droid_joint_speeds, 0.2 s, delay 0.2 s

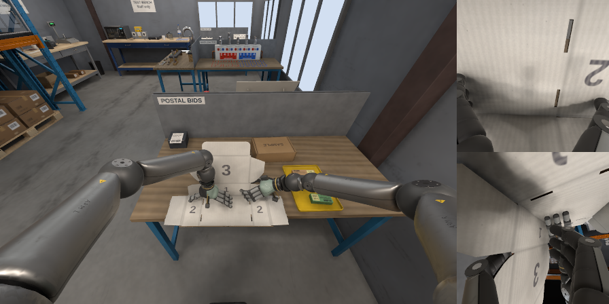R joints 69 44 -109 79 -6 24 -23, 619 -109 72, 28 79 -55, -92 39 9, 57, tips 0 -39 145, 23 36 147, 0 36 146, -23 36 146. L joints 75 9 -107 57 -65 -2 45, 588 76 -2, 0 -1 -100, 7 100 -1, 126, tips 0 103 124, 23 -102 128, 0 -103 128, -23 -102 128. Torso joints 812. Base. Camera 136 -3 747, 75 -2 -66, -3 -100 0

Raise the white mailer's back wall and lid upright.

[0.02, 0.12, 0.00, 0.58, -0.02, -1.04, 0.01, 0.49, 0.000, -0.010, 0.001, 0.000, 0.005, 0.000, 0.000, 0.005, 0.000, 0.000, 0.007, 0.000, 0.00, 0.00, 0.00, 0.01, 0.00, 0.00, 0.00, 0.00, 0.000, 0.000, 0.000, 0.000, 0.000, 0.000, 0.000, 0.000, 0.000, 0.000, 0.000, 0.000, 0.000, 0.000, 0.000, 0.00]
